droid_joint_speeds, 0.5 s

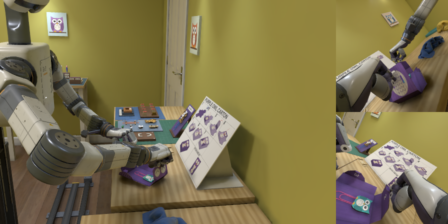R joints 57 54 -91 109 -18 -19 90, 551 -106 79, 37 36 -85, 69 50 52, 0, tips 21 44 80, 18 46 124, 6 44 74, -10 40 66, -23 39 59. L joints 17 43 -64 123 -33 -28 69, 434 4 84, 50 -44 -75, -56 49 -67, 0, tips 21 -44 80, 17 -47 124, 7 -44 74, -10 -41 66, -22 -38 60. Torso joints 724. Base. Camera 388 -1114 593, 17 94 -28, 99 -16 3

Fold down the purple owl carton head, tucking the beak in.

[-0.08, -0.05, 0.01, 0.10, -0.03, -0.15, -0.03, 1.00, 0.000, 0.000, 0.000, 0.000, 0.000, 0.000, 0.000, 0.000, 0.000, 0.000, 0.000, 0.000, 0.000, 0.000, 0.000, 0.07, -0.17, -0.02, -0.21, 0.00, 0.05, -0.01, 1.00, 0.000, 0.000, 0.000, 0.000, 0.000, 0.000, 0.000, 0.000, 0.000, 0.000, 0.000, 0.000, 0.000, 0.000, 0.000, -0.002, 0.000, 0.000, 0.000]
